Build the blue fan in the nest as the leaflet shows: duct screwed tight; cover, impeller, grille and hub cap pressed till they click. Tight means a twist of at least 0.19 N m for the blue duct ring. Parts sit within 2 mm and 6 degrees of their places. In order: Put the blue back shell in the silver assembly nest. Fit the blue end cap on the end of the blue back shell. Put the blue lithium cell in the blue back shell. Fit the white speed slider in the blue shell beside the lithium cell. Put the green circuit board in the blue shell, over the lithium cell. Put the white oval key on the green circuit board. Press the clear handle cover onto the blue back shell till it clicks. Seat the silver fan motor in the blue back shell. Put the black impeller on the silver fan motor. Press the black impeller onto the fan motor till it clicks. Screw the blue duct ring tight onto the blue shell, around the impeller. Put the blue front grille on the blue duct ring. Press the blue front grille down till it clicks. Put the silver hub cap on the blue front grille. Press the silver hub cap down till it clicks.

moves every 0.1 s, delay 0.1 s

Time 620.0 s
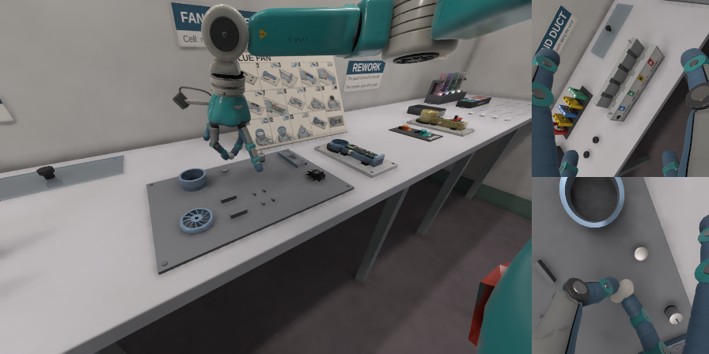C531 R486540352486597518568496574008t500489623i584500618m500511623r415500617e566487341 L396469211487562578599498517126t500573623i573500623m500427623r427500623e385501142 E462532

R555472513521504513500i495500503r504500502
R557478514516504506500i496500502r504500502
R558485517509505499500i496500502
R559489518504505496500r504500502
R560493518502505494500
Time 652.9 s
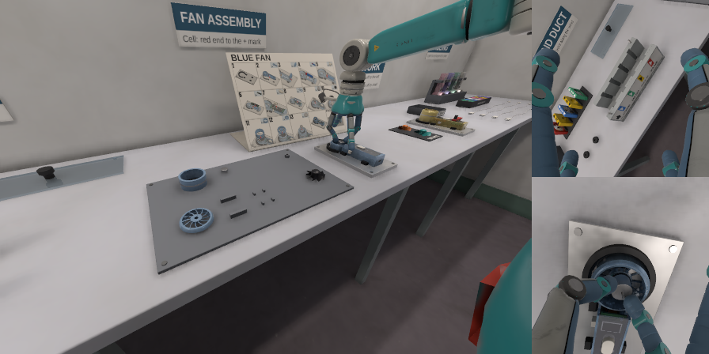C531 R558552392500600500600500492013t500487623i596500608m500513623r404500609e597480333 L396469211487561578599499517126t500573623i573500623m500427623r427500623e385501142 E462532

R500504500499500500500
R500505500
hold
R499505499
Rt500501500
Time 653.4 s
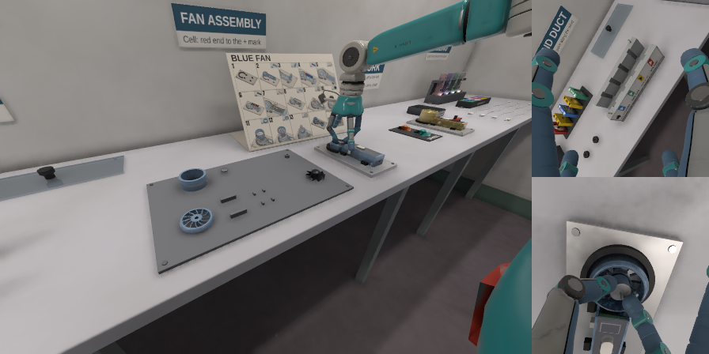C531 R558553392500600500600500492012t500486623i596500608m500512622r404500609e596480334 L396469211487561578599499517126t500573623i573500623m500427623r427500623e385501143 E462532

Rm500502502
Rt500503499i499500501m500498500
Rt500506497i496500503m500494498r502500501
Ri495500504r503500503
R500502499t500506497i495500504r504500503
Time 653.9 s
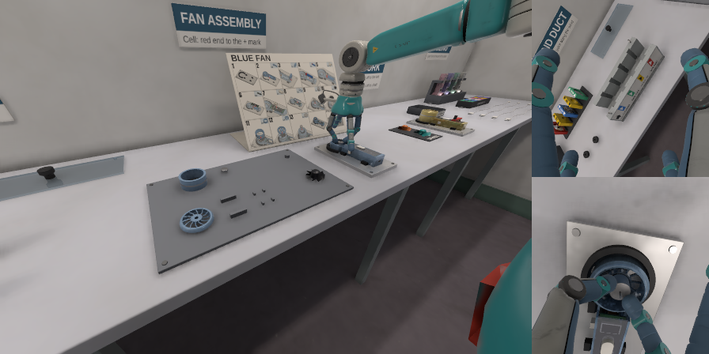C531 R558553392500600500600500492012t500486623i595500610m500511622r406500610e596480334 L396469211487561578599498517126t500573623i573500623m500427623r427500623e385501143 E462532

R500498499i496500503r503500502
R500495500i496500503m500494497
R500492500t500504498i496500503m500494497r504500503
R500490500i495500503r506500504
R500491499t500496502i507500495m500505503r494500495
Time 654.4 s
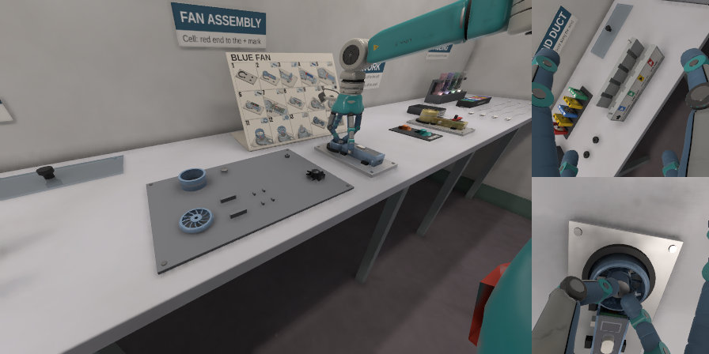C531 R558551392500600500600500492002t500492621i589500614m500507620r411500614e597479333 L396469211487561578599499517126t500573623i573500623m500427623r427500623e385501142 E462532

R500494499
hold
Rt500498501
hold
R500497499t500495500m500505500
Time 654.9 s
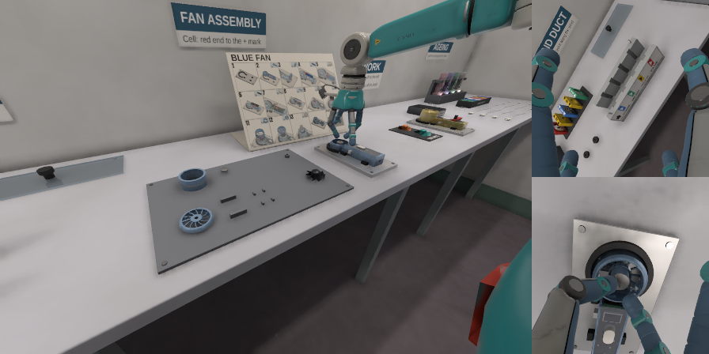C531 R558549392500600500600500492013t500487623i596500609m500513623r405500609e597478333 L396469211487561578599499517126t500573623i573500623m500427623r427500623e385501142 E462532

R499488498t500487500m500513500
R498478496502500500500t500481500m500520500
R494472490511500501500t500484500
R490470483521500501500
R485472473525500502500
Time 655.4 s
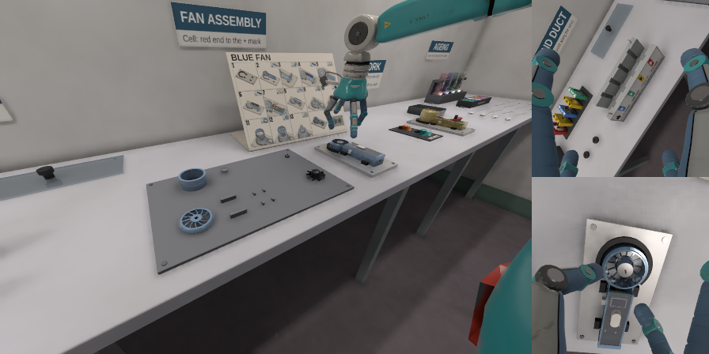C531 R556538388500599516600501492050t500468623i596500609m500531623r404500609e605470329 L396469211487562578599499517126t500573623i573500623m500427623r427500623e385501142 E462532

R478476464525500504500
R472484456518499505500
R467494449507499506500
R466505450494499504500
R468516454482500500500
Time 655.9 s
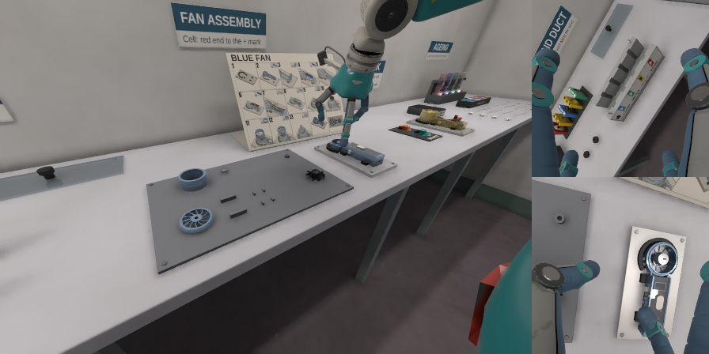C531 R540533366493592538599510494053t500467623i596500609m500533623r404500609e610463324 L396469211487561578599499517126t500573623i573500623m500427623r427500623e385501143 E462532

R473526463475500496500
R479536472472500494500
R487537481478500494500
R494530490489500497500
R498519496
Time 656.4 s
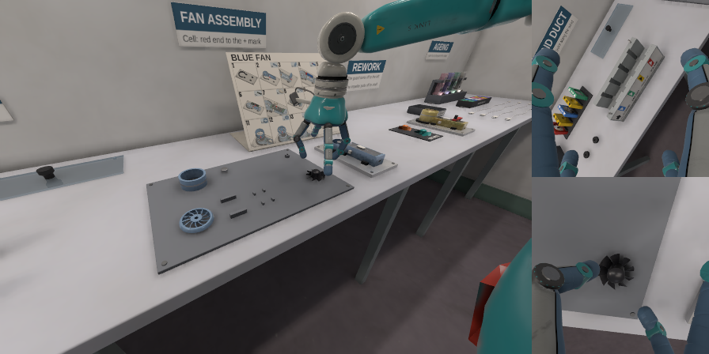C531 R531550352500600500600500492053t500467623i596500609m500533623r404500609e599479332 L396469211487562578599499517126t500573623i573500623m500427623r427500623e385501142 E462532

R500508498
hold
hold
hold
R501507500
R501515501
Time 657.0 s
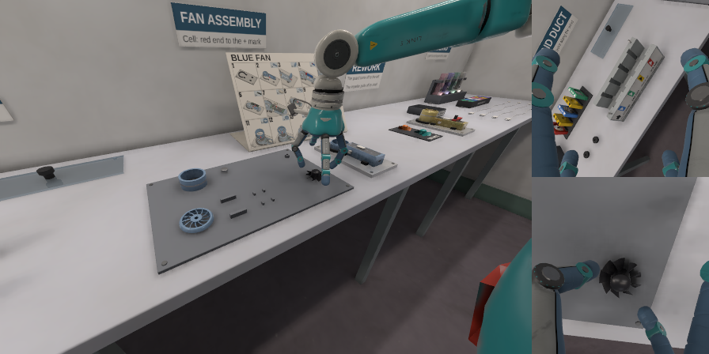C531 R531552352500600500600500492053t500467623i596500609m500533623r404500609e598480332 L396469211487561578599499517126t500573623i573500623m500427623r427500623e385501142 E462532

R501515500
R501509500
hold
hold
R500499500
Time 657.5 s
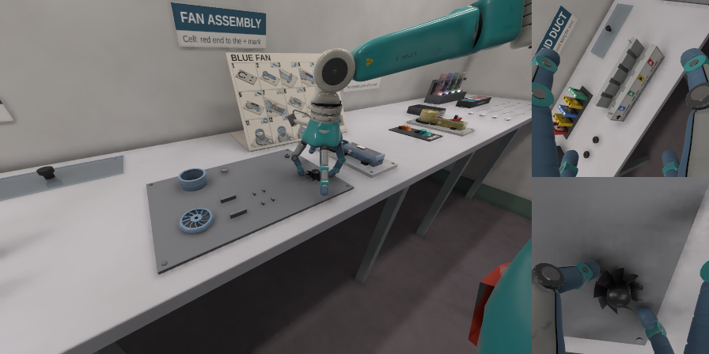C531 R531558352500600500600500492053t500467623i596500609m500533623r404500609e598484332 L396469211487561578599499517126t500573623i573500623m500427623r427500623e385501142 E462532

hold
Rt500504500m500495500
Rt500505500m500494500
Rt500505500
Rt500505500m500494500
Rt500505500m500494500
Rt500505500m500494500
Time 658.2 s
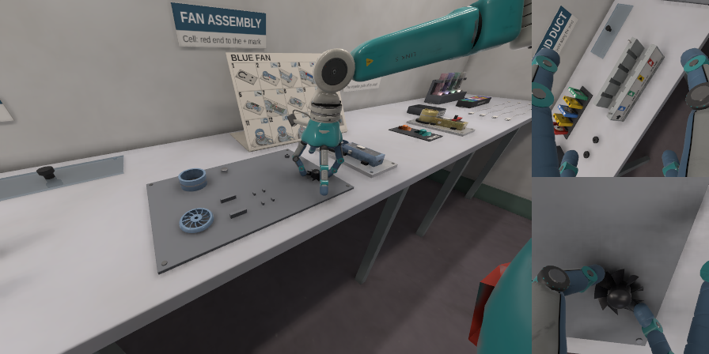C531 R531558352500600500600500492040t500473623i596500609m500527624r404500609e598484332 L396469211487561578599499517126t500573623i573500623m500427623r427500623e385501142 E462532

Rt500502499m500496498
Rt500505498i499500501m500491496r502500502
Rt500509496i496500504m500486494r505500504
Ri493500505
R500498499t500510496i494500505m500487495r505500504
R501490500i495500504r505500504
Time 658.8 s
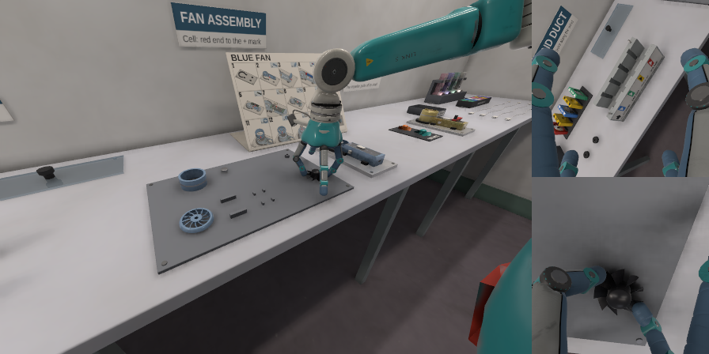C531 R531558352500600500600500492038t500474623i591500613m500525623r408500612e598484332 L396469211487561578599499517126t500573623i573500623m500427623r427500623e385501142 E462532

R502479502i494500504m500486495r505500504
R504465506505500502500r506500504
R508454512512500503500i495500503r506500504
R515455518521500505500i494500503r506500504
R519462524527500506500i494500503r506500503
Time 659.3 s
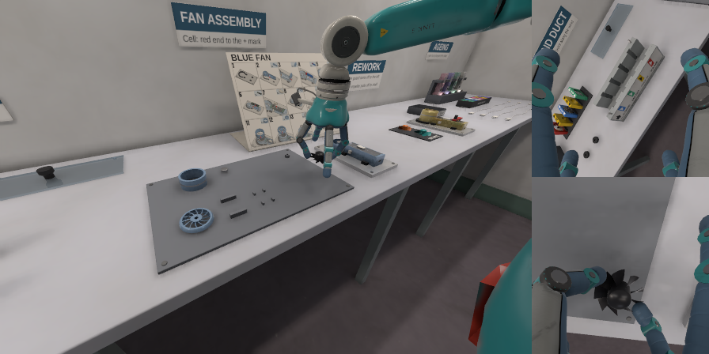C531 R533542356497599513600504492038t500474623i584500617m500525623r415500617e605471329 L396469211487561578599499517126t500573623i573500623m500427623r427500623e385501142 E462532

R523469532523500504500
R527476539514500500500i494500503r503500502
R530488545507500497500r504500502
R531498546501501496500
R528508542489501496500r502500501e492508508
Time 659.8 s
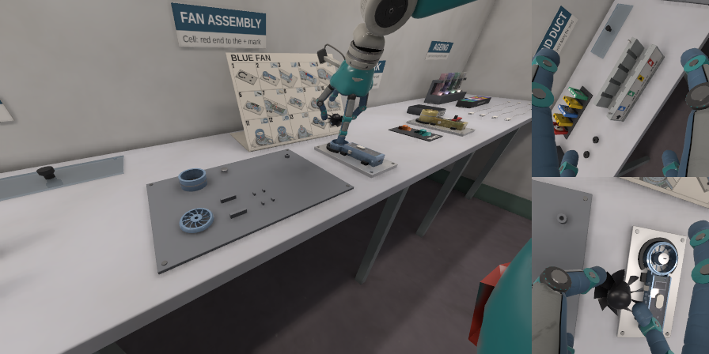C531 R547531376495591541600508494038t500474623i577500621m500525623r422500621e612462323 L396469211487561578599499517126t500573623i573500623m500427623r427500623e385501142 E462532

R523515536478501496500r501500500e480518518
R517522529473500497500r501500500
R513528522474499499500
R509527513483500500500
R505523506493500499500
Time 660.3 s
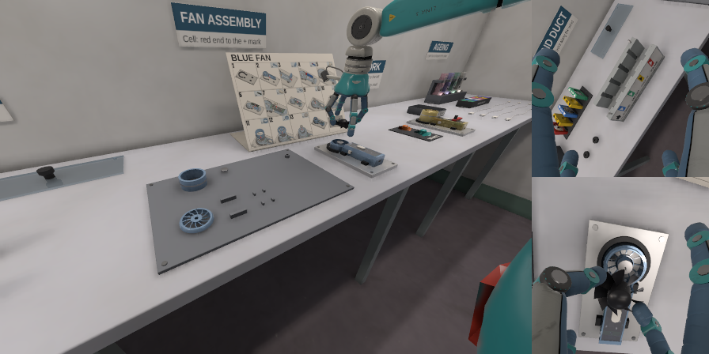C531 R557542391499600502600501492038t500474623i576500622m500525623r424500622e598475333 L396469211487561578599499517126t500573623i573500623m500427623r427500623e385501142 E462532

R503513502
R501504500501500500500
R501499500
hold
hold
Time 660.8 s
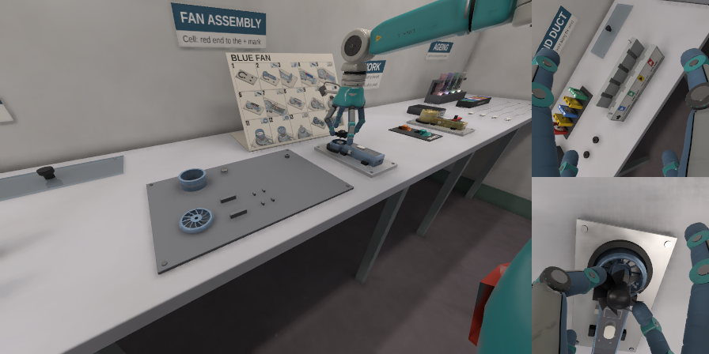C531 R558547392499600499600501492038t500474623i576500622m500525623r424500622e597477333 L396469211487561578599499517126t500573623i573500623m500427623r427500623e385501142 E462532

hold
R501501500501500500500
R501503500
R500503500501500500500
R500502500
hold
